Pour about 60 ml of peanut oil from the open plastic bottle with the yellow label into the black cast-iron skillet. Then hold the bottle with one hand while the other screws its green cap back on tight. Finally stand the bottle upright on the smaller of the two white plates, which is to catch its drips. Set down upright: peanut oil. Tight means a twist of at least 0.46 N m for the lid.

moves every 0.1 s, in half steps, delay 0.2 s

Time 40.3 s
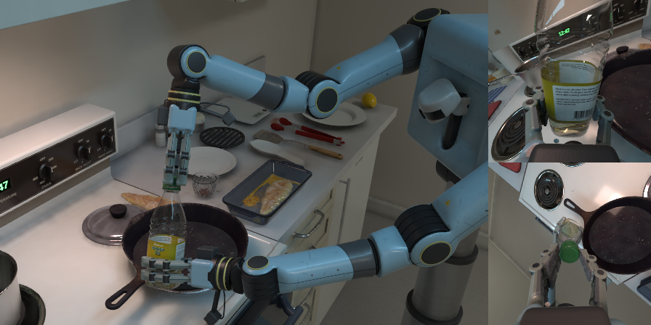C528 R472634478491592461498539592035e545606532 L463676464409519537541538583060e591644452

R501504496488600457500
R501504496488600457500
R501504497489598459500
R501504497488592462500
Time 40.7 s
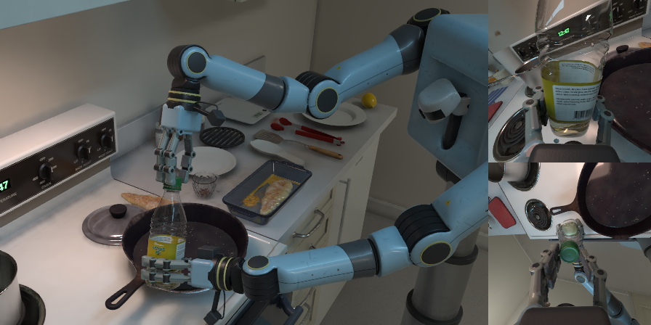C528 R472634478491592461577531556035e545606532 L463676464409519537541540582060e591644452

R501504497492562475500
hold
hold
hold
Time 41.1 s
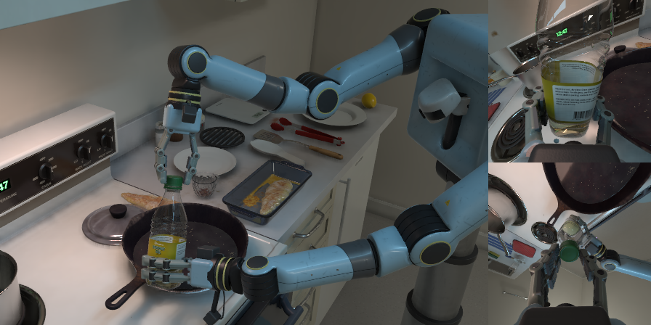C528 R472634477490591460597518518035e545607531 L463676465410520539544539581060e591643452

R500504500499506496524
hold
R502504499499504498500
hold
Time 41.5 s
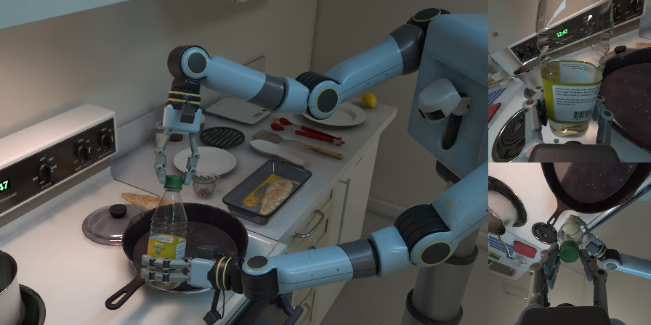C528 R471634477491591460597517517041e545607532 L463675465409518538542540581060e591644452

hold
hold
R501498502502482508534
R501498502505448523500
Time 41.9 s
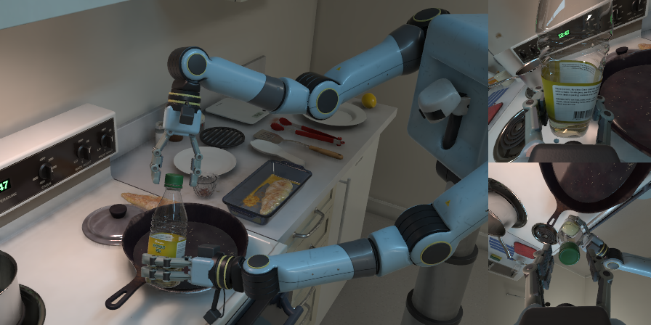C528 R472635477491591460597517515060e545607532 L463675465409518537541540582060e591644453

R503498501507422534500
R502498499507414535500
R500498500507416535500
R500498500508416537500
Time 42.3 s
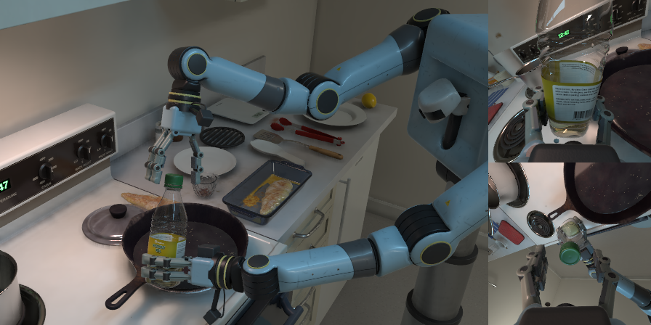C528 R472635477491591460578531554085e545607532 L463675465409518537541540582060e591644453

R503500501508416537500
R503500501510416537500
R502500499510414537500
R502498499508414537500
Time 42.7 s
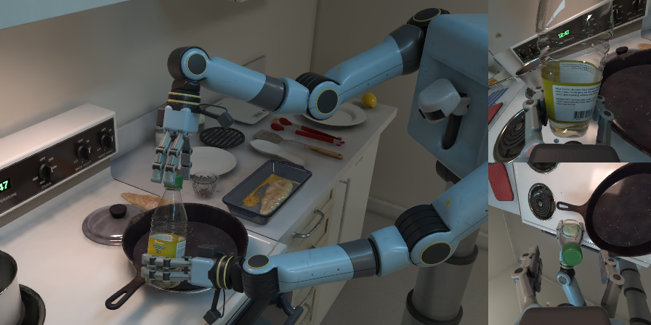C528 R472635477491591460512541591094e545607532 L463675465409518537541540582060e591644453

R500498500507416535500
R501498502509416535500
R503500501505434530500
R503502501500466519500
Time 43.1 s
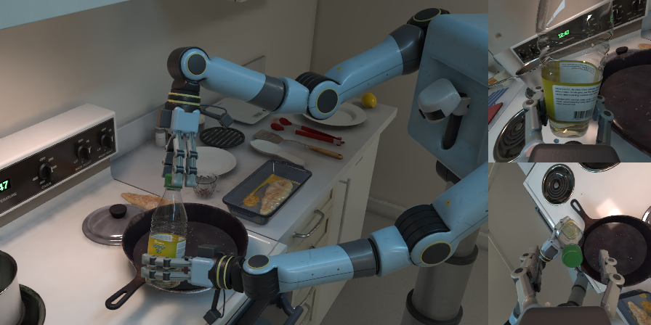C528 R471635477491591460453531582094e545607532 L463675465409518537541540582060e591644453

R503508501494488513500
R503512501488494514500
R504518501483492518500
R504520499480490521500
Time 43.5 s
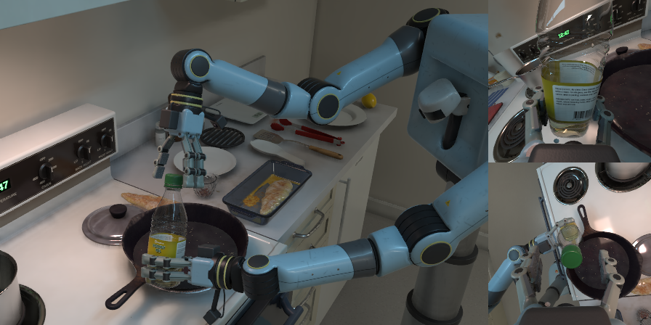C528 R472636477486588455429523567094e548613533 L463675465409518537541540582060e591644453

R504522501478488524500
R504522501477486526500
R507522502477486526500
R507522502476488524500
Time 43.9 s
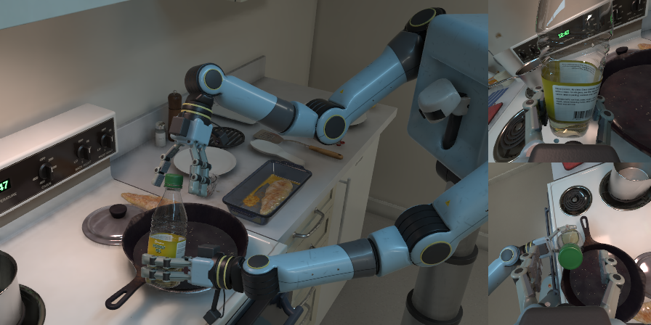C528 R472641477476577440420519557094e555628537 L463675465409518537541540582060e591644453

R504524499476488524500
R503526495476490524500
R501526489473494521500
R498528482471498520500
